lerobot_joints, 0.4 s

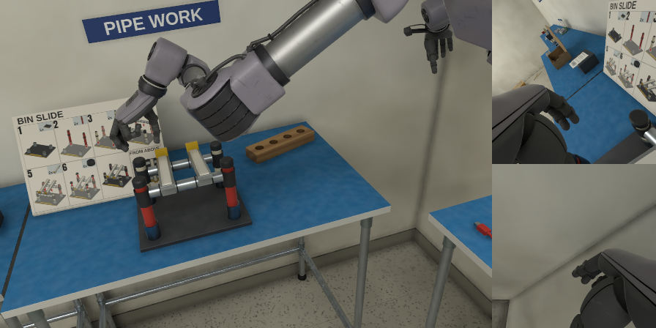R joints 26 0 90 153 85 -158, 607 -246 1098, -6 -19 -98, 86 -50 4, 96, tips 15 -12 123, 26 105 124, 5 106 125, -16 106 122, -40 102 103. L joints -3 56 89 20 -87 92, 382 690 1112, 0 -2 -100, 2 -100 2, 61, tips 15 -9 125, 24 -85 126, 5 -85 125, -11 -40 66, -27 -38 60. Torso joints 680. Base. Camera -523 570 1558, 84 -12 -53, -20 -98 -9
{"right_j1.pos": 25.9, "right_j2.pos": 0.1, "right_j3.pos": 89.9, "right_j4.pos": 152.7, "right_j5.pos": 84.7, "right_j6.pos": -158.5, "right_grip.pos": 100, "right_thumb_x.pos": 15.0, "right_thumb_y.pos": -12.1, "right_thumb_z.pos": 123.1, "right_index_x.pos": 25.9, "right_index_y.pos": 105.4, "right_index_z.pos": 124.4, "right_middle_x.pos": 5.0, "right_middle_y.pos": 106.3, "right_middle_z.pos": 125.3, "right_ring_x.pos": -16.1, "right_ring_y.pos": 106.2, "right_ring_z.pos": 121.7, "right_little_x.pos": -39.7, "right_little_y.pos": 102.0, "right_little_z.pos": 103.2, "left_j1.pos": -2.6, "left_j2.pos": 55.8, "left_j3.pos": 88.6, "left_j4.pos": 19.9, "left_j5.pos": -87.3, "left_j6.pos": 91.8, "left_grip.pos": 63, "left_thumb_x.pos": 15.1, "left_thumb_y.pos": -9.1, "left_thumb_z.pos": 124.6, "left_index_x.pos": 23.9, "left_index_y.pos": -84.9, "left_index_z.pos": 125.6, "left_middle_x.pos": 5.0, "left_middle_y.pos": -84.8, "left_middle_z.pos": 125.1, "left_ring_x.pos": -11.3, "left_ring_y.pos": -40.1, "left_ring_z.pos": 65.8, "left_little_x.pos": -27.0, "left_little_y.pos": -37.5, "left_little_z.pos": 59.6, "t1.pos": 680.2, "forward.pos": 0.0, "left.pos": 0.0, "turn_left.pos": 0.0}

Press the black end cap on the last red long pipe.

{"right_j1.pos": 25.9, "right_j2.pos": 0.1, "right_j3.pos": 89.8, "right_j4.pos": 152.7, "right_j5.pos": 84.6, "right_j6.pos": -158.5, "right_grip.pos": 100, "right_thumb_x.pos": 15.0, "right_thumb_y.pos": -12.0, "right_thumb_z.pos": 123.1, "right_index_x.pos": 25.9, "right_index_y.pos": 105.4, "right_index_z.pos": 124.4, "right_middle_x.pos": 5.0, "right_middle_y.pos": 106.3, "right_middle_z.pos": 125.3, "right_ring_x.pos": -16.1, "right_ring_y.pos": 106.2, "right_ring_z.pos": 121.8, "right_little_x.pos": -39.7, "right_little_y.pos": 102.0, "right_little_z.pos": 103.2, "left_j1.pos": -8.6, "left_j2.pos": 54.3, "left_j3.pos": 102.9, "left_j4.pos": 16.3, "left_j5.pos": -86.1, "left_j6.pos": 85.7, "left_grip.pos": 65, "left_thumb_x.pos": 15.1, "left_thumb_y.pos": -8.4, "left_thumb_z.pos": 124.5, "left_index_x.pos": 24.1, "left_index_y.pos": -84.4, "left_index_z.pos": 125.6, "left_middle_x.pos": 5.0, "left_middle_y.pos": -84.4, "left_middle_z.pos": 125.2, "left_ring_x.pos": -11.5, "left_ring_y.pos": -40.2, "left_ring_z.pos": 65.3, "left_little_x.pos": -27.1, "left_little_y.pos": -37.6, "left_little_z.pos": 59.7, "t1.pos": 680.2, "forward.pos": 0.0, "left.pos": 0.2, "turn_left.pos": 0.0}
